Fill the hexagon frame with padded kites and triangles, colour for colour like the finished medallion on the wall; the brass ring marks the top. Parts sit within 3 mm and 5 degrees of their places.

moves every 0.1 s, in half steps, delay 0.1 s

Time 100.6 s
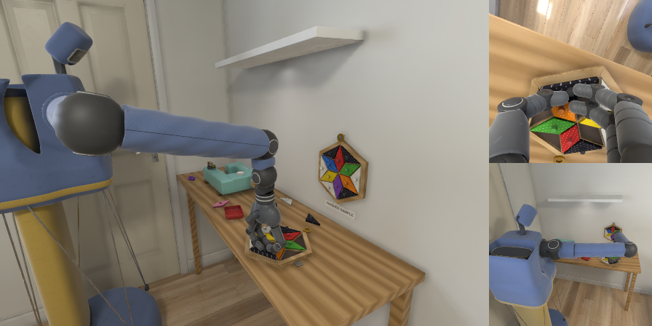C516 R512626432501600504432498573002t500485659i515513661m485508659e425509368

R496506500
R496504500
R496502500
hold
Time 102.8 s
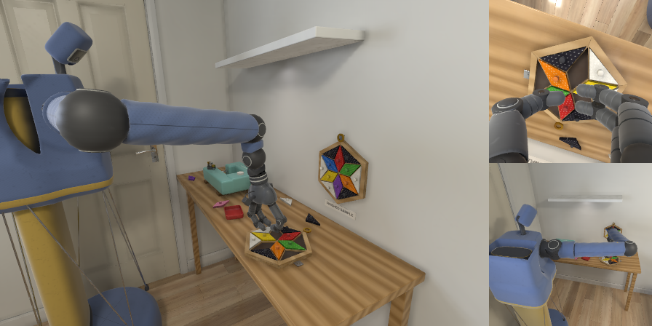C516 R517613448526597498438518577016t500480658i515519660m485519660e426507370

R532488612500510466500e554476547
R536492620507510478500e569476564
R539496626511508489500e572472574
R541498628514508495500e576472584
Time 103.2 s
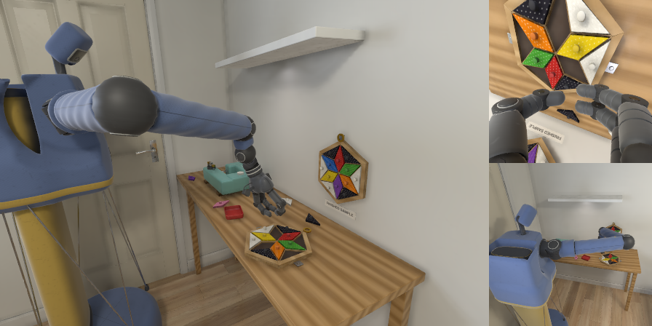C516 R526612476542591499448525582016t500480658i515519660m485519660e441501383

R541500628514508497500
R541502628514508499500
R541504628514508499500
R541506628514508503500
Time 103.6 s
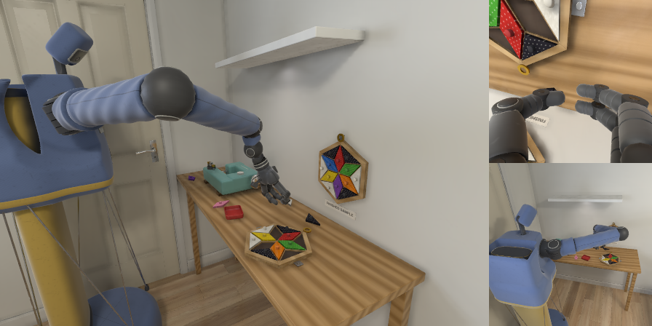C516 R535613500543590504454518587016t500480658i515519660m485519660e456497403

R541508624516508509500e557498599
R540510618515506521500e554496607
R540512610514506529500
R535516594512504533500
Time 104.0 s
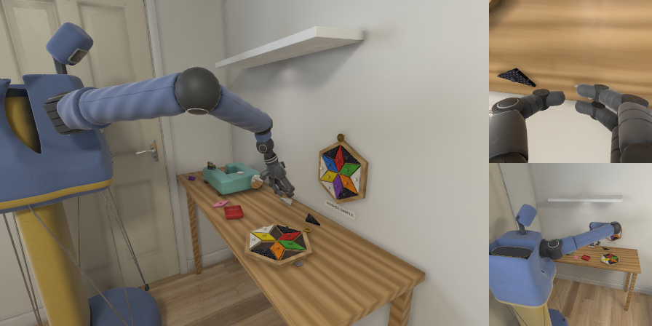C516 R543616525531595511457504590016t500480658i515519660m485519660e468496426

R528522574510504533500
R519524551507502522500
R508526532503502512500
R501516514
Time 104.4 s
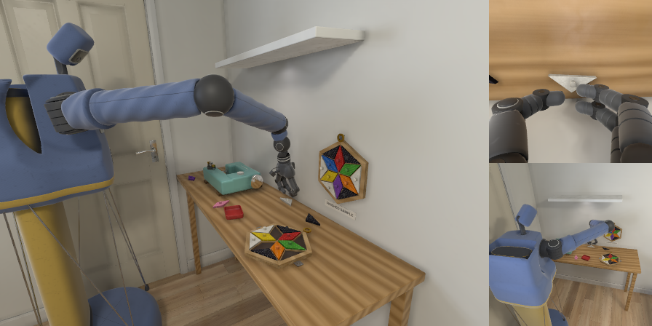C516 R548622537514598515459492591016t500480658i515519660m485519660e474501442

R500504504502500500500
hold
R496496502
hold
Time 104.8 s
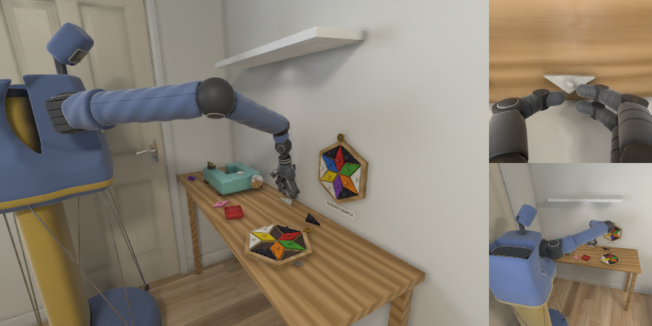C516 R548623538513598516459491591016t500480658i515519660m485519660e474501442

hold
R498508500
R498518500
R496524500e503512510
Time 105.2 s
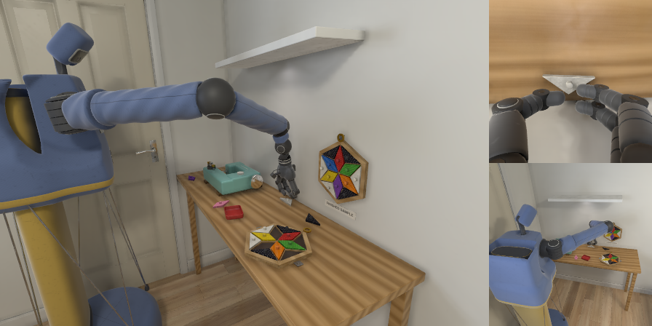C516 R548626538513598516459491591016t500480658i515519660m485519660e474503443

R496520500500502498500
R498512502
R498508500500500500500
R498502500
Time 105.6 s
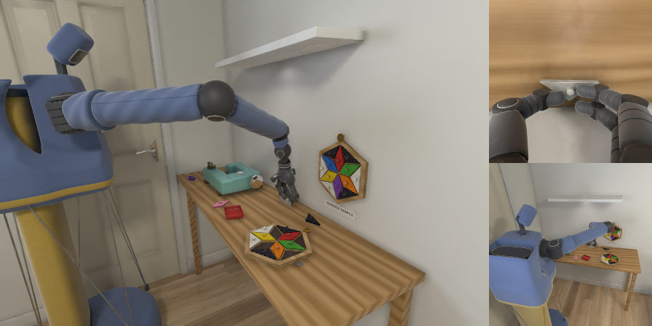C516 R548629538514598516460491591016t500480658i515519660m485519660e474504443

hold
hold
Rt500501500m500499500
Rt500505500i500495500m500495500
hold
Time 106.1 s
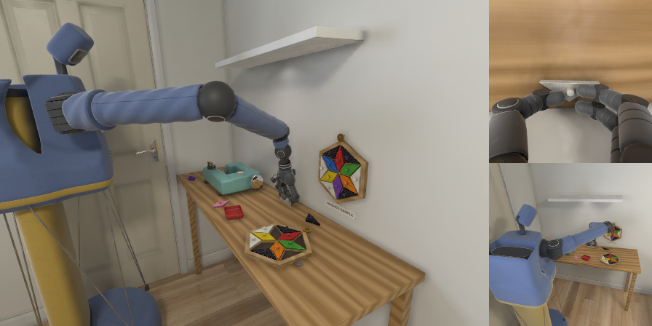C516 R548629538514598516460491591015t500480658i515519660m485518660e474504443

Rt500504500m500495500
Rt500503500i500496500m500495500
Rt500503500i500496500m500495500
Rt500498500i500501501m500495500
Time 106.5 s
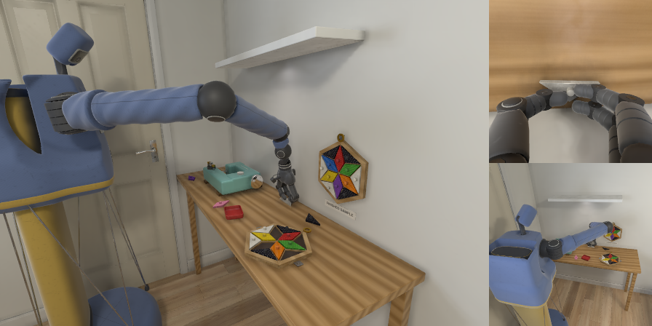C516 R548629538514598516460491591004t500485659i515513660m485511660e474504443

Rt500499500i500500501m500500499
Rt500502498i500499499m500500499
Ri500498499m500500499
Rt500503499
R498492500
